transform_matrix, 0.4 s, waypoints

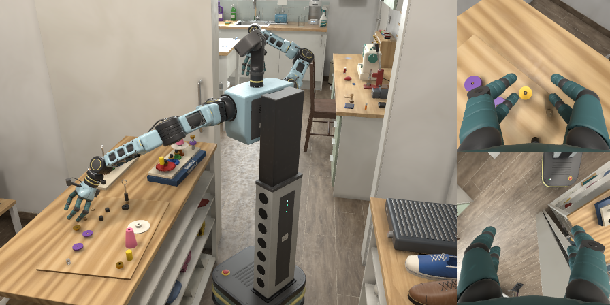R 392 -329 397, 0 0 -100, 0 100 0, 112, tips 19 -66 131, 19 66 131, -19 66 131, -19 -66 131. L 215 845 78, 14 60 -79, 98 -22 0, 51, tips 19 34 131, 19 -34 132, -19 -33 131, -19 34 131. Base. Camera -1185 1294 979, 67 -61 -43, -67 -74 -1
right matrix: -1.000 0.000 -0.002 0.392 0.000 1.000 -0.001 -0.329 0.002 -0.001 -1.000 0.397; gripper: 0.112; thumb: 0.019 -0.066 0.131; index: 0.019 0.066 0.131; middle: -0.019 0.066 0.131; ring: -0.019 -0.066 0.131
left matrix: 0.172 0.976 0.137 0.215 0.771 -0.220 0.598 0.845 0.614 0.002 -0.790 0.078; gripper: 0.051; thumb: 0.019 0.034 0.131; index: 0.019 -0.034 0.132; middle: -0.019 -0.033 0.131; ring: -0.019 0.034 0.131
base: 0.000 0.000 0.000

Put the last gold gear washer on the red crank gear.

right matrix: -1.000 0.000 -0.002 0.392 0.000 1.000 -0.002 -0.329 0.002 -0.002 -1.000 0.397
left matrix: 0.159 0.979 0.126 0.199 0.769 -0.203 0.606 0.862 0.619 0.000 -0.785 0.065; gripper: 0.052; thumb: 0.019 0.033 0.131; middle: -0.019 -0.034 0.131
